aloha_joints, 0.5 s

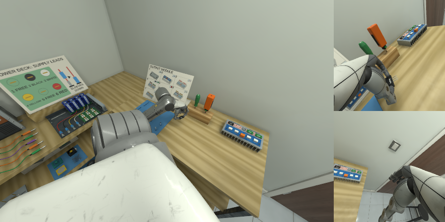R joints 94 49 -59 108 -109 96 -104, 560 -47 405, 0 0 -100, 100 0 0, 104, tips 9 -10 133, 25 112 135, 7 113 135, -11 113 131. L joints -17 36 22 132 48 -80 11, 410 484 90, 2 -14 -99, -100 -3 -2, 18, tips 16 -27 122, 17 -74 123, 7 -48 69, -11 -46 60. Torso joints 759. Base. Head 63 45. Camera 91 74 661, 32 63 -70, 89 -46 0
[-0.298, 0.622, 0.382, 2.305, 0.831, -1.395, 0.195, 0.17, 0.016, -0.027, 0.122, 0.017, -0.074, 0.123, 0.007, -0.048, 0.069, -0.011, -0.046, 0.060, 1.649, 0.859, -1.025, 1.890, -1.895, 1.680, -1.814, 1.00, 0.009, -0.010, 0.133, 0.025, 0.112, 0.135, 0.007, 0.113, 0.135, -0.011, 0.113, 0.131, 0.759, 0.000, 0.000, 0.000, 1.097, 0.779]

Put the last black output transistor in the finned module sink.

[-0.089, 0.654, 0.147, 2.265, 0.881, -1.429, 0.116, 0.03, 0.016, -0.036, 0.120, 0.019, -0.064, 0.120, 0.007, -0.048, 0.068, -0.011, -0.047, 0.060, 1.649, 0.859, -1.024, 1.891, -1.894, 1.680, -1.813, 1.00, 0.009, -0.010, 0.133, 0.025, 0.112, 0.135, 0.007, 0.113, 0.135, -0.011, 0.113, 0.131, 0.759, 0.000, 0.000, 0.000, 1.096, 0.779]
